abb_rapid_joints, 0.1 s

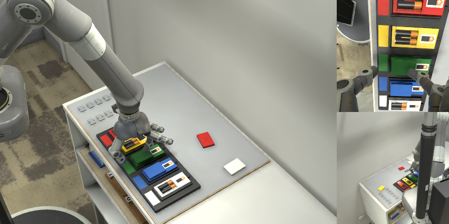R joints 39 36 23 125 -40 28 -14, 464 -137 79, 1 0 -100, 96 29 1, 67, tips 0 -46 175, 30 125 157, 0 44 178, -30 121 160. Torso joints 902. Base. Camera 299 -1163 1248, 19 70 -69, 96 -29 -2
MoveAbsJ [39.2,35.9,22.8,125.3,-40.3,28.1,-13.6], vmax, fine, tool0;
g_MoveTo 66.6;
Set_thumb [0.0,-45.8,175.4];
Set_index [30.3,124.8,156.9];
Set_middle [0.0,44.1,177.7];
Set_ring [-30.3,120.8,160.5];
Set_torso [901.7];
Set_base [0.0,0.0,0.0];

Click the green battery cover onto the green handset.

MoveAbsJ [40.1,35.5,21.8,127.5,-40.5,25.9,-13.4], vmax, fine, tool0;
g_MoveTo 67.1;
Set_thumb [0.0,-46.3,175.5];
Set_index [30.3,124.7,157.3];
Set_middle [0.0,43.9,177.8];
Set_ring [-30.3,125.4,156.2];
